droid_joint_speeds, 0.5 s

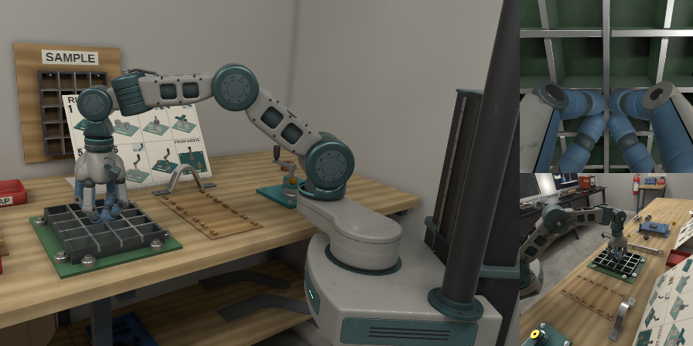R joints 64 -69 47 60 -1 72 15, 634 -104 41, 1 1 -100, 99 -16 1, 9, tips 0 -14 156, 14 0 156, 0 14 156, -14 0 156. Torso joints 535. Base. Camera 314 793 440, -3 -96 -29, -100 2 6

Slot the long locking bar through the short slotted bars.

[0.12, -0.14, -0.29, 0.11, 0.03, -0.01, -0.01, 0.82, 0.000, -0.025, 0.002, 0.028, 0.000, 0.002, 0.000, 0.028, 0.002, -0.026, 0.000, 0.002, 0.000, 0.000, 0.000, 0.000]
